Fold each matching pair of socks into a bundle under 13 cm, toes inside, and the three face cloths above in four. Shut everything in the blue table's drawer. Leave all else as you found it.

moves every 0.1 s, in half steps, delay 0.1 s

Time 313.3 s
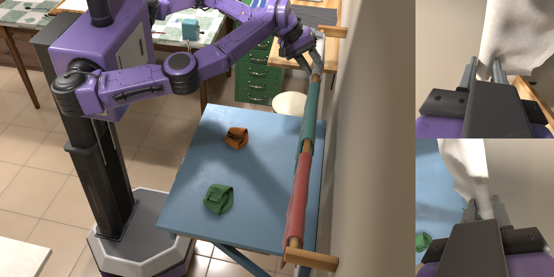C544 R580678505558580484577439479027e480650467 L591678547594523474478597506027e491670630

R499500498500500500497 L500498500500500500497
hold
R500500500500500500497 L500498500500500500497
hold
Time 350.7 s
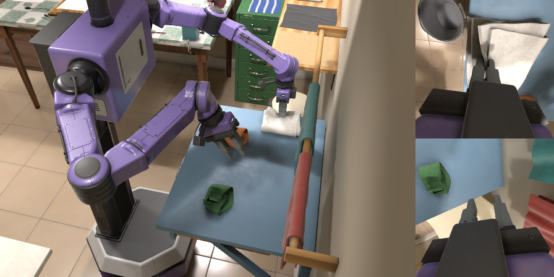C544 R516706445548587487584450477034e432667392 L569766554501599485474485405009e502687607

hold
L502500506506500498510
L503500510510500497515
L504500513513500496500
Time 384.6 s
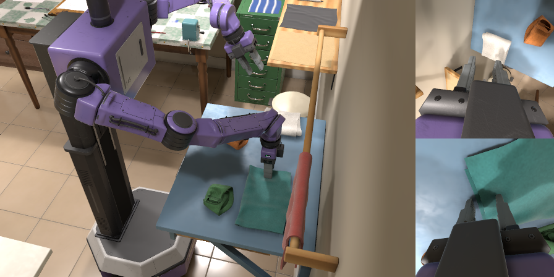C544 R547770482503600491473492404041e474688452 L537696533551585485418553522035e498662623

R498502492
R498502492502500499493
R498502492
R498502492502500499494
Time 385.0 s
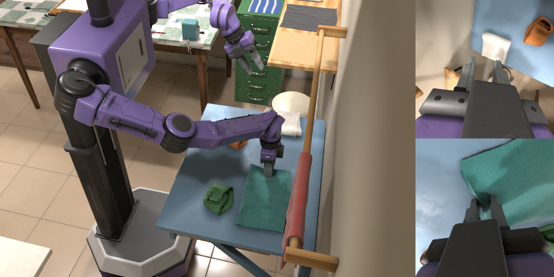C544 R547769481503600491473493404023e473689451 L537696533551585485418553522035e498662623

R497502490
R497502490502500499494
R497502490
R498502492500500500496
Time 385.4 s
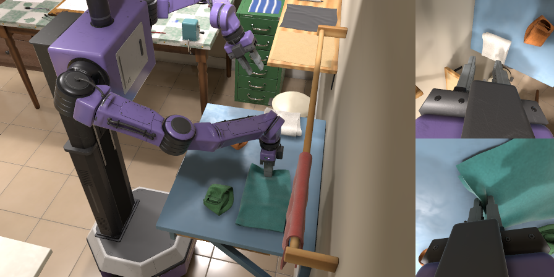C544 R546769480504600492474494404012e473689448 L537696533551585485418553522035e498662623

R500502492
R500502492502500499500
R499502490
R497502490
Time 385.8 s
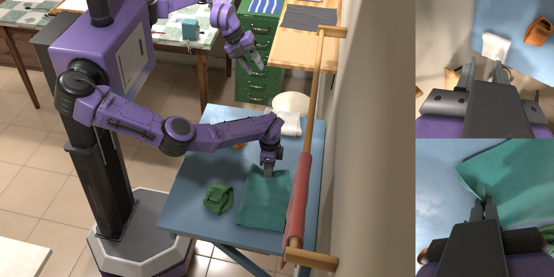C544 R546769479504600493474494404008e473689447 L537696533551585485418553522035e498662623

hold
hold
hold
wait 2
R499492496502502499500
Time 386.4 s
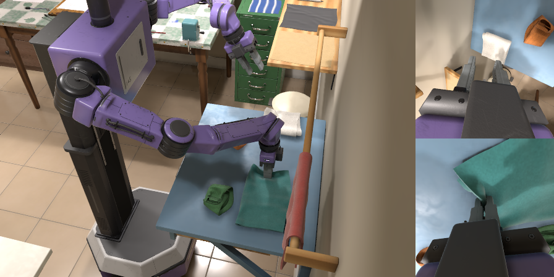C544 R546769478504600493474494404008e473689445 L537696533551585485418553522035e498662623

R498482494
R500470492504500499500
R500466492506500498500
R497462490506500498500
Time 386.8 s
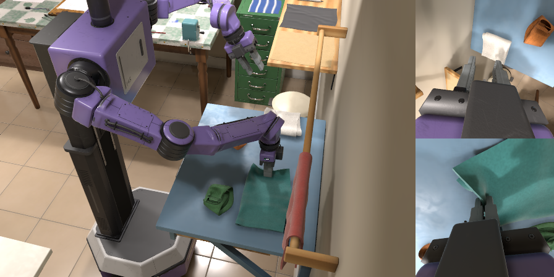C544 R546766477504600495473496404008e472688443 L537696533551585485418553522035e498662623

R497462490506500498500e493492467
R497462488506500498500e491494467
R496464485506500498500
R494462479506500500500
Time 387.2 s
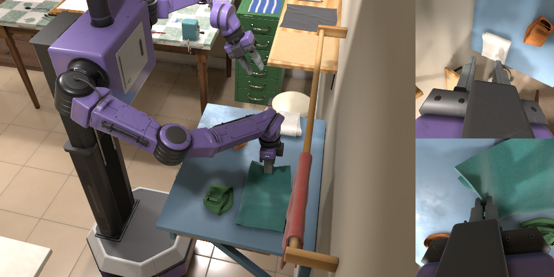C544 R545759475506600498473500404008e471686436 L537696533551585485418553522035e498662623

R494462477508500500500
R492462473508500500500
R493464469508500498500
R491468467508500498500
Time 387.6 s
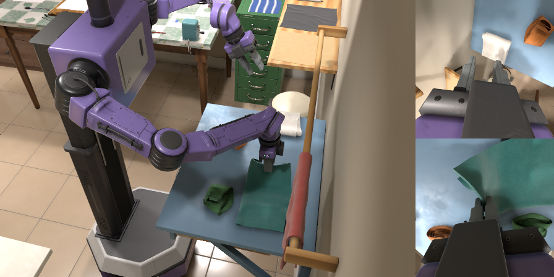C544 R544752471507600503473505404008e469683429 L537696533551585485418553522035e498662623

R490472465508500498500e478496460
R490476463508500498500e477500463
R489480461508500498500
R488484458508500498500
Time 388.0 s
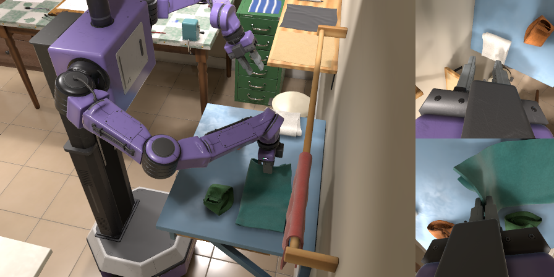C544 R543747465508599508473510404008e465682422 L537696533551585485418553522035e498662623

R489486453508500500500
R489488453510500499500
R489492453510500497500
R488496458510500497500e469508469
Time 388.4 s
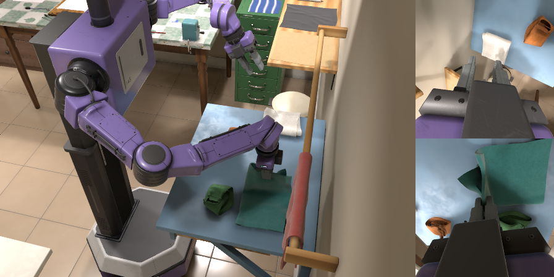C544 R541745457509599513473515405008e461681415 L537696533551585485418553522035e498662623

R488502458510500497500
R489506460510500497500
R489510460510500497500
R489512461510500497500
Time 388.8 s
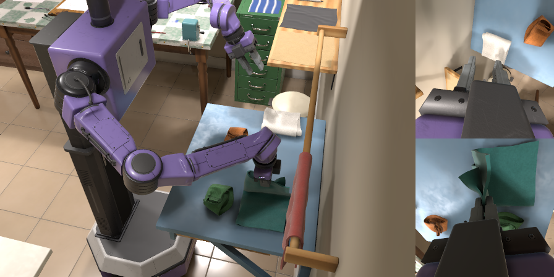C544 R539745449511598519474521406008e455682409 L537696533551585485418553522035e498662623

R490514463510500497500
R490516463510500497500
R492518463510500497500
R490522463510500497500e476516490
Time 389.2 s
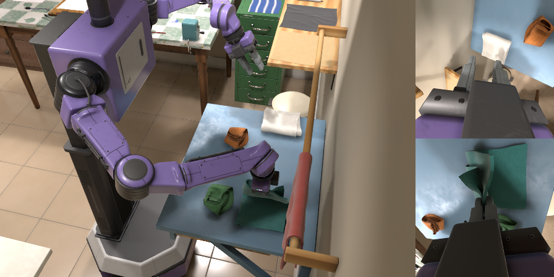C544 R537748442513596524474527407008e450683406 L537696533551585485418553522035e498662623

R490526463512500497500
R490530465512500497500
R492534465512500497500
R491536469510500497500
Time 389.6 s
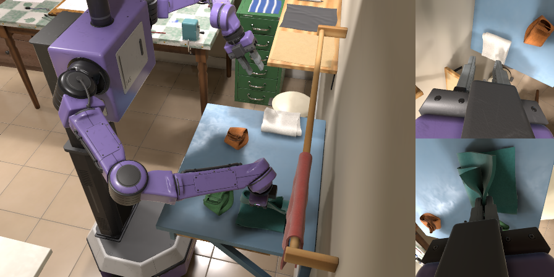C544 R535752436514594531475534409008e446685404 L537696533551585485418553522035e498662623

R492534473510500497500
R494534479508500498500
R495530483508502498500
R496530487508500498500
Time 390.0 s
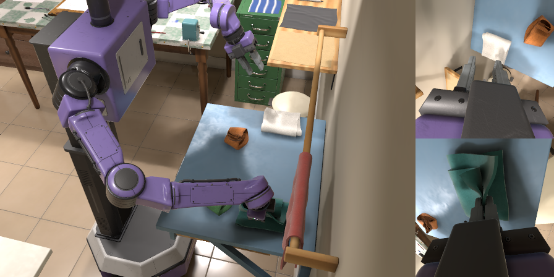C544 R534759431516592536476539411008e444688404 L537696533551585485418553522035e498662623

R496528487e496520507
R497524490506500498500
R495522491
hold
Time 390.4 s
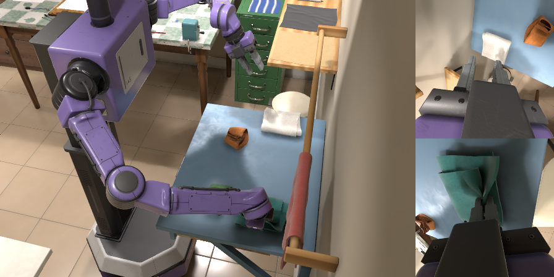C544 R533764429517590540476543413008e443691405 L537696533551585485418553522035e498662623

R499506498
hold
hold
hold
R499500498510500497500
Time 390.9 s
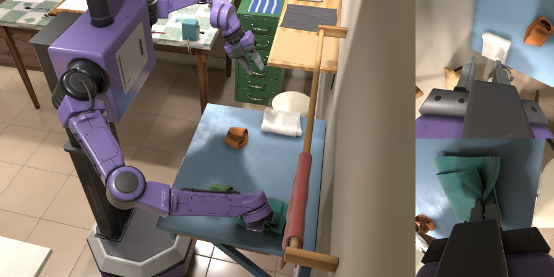C544 R533765428517590540476543413008e443692405 L537696533551585485418553522035e498662623

R498502494519500495500
R500502492525500493500
R500502492525500493500
R500502494525500493500
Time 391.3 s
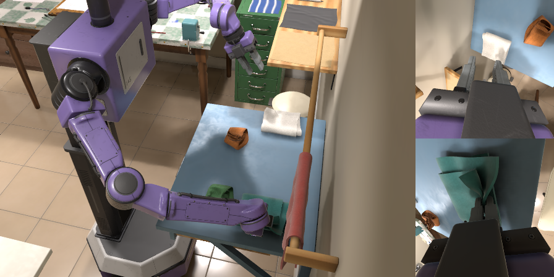C544 R533765428519585550477553418008e443693406 L537696533551585485418553522035e498662623

R500502494523500494500
R501500496517500493500
hold
hold
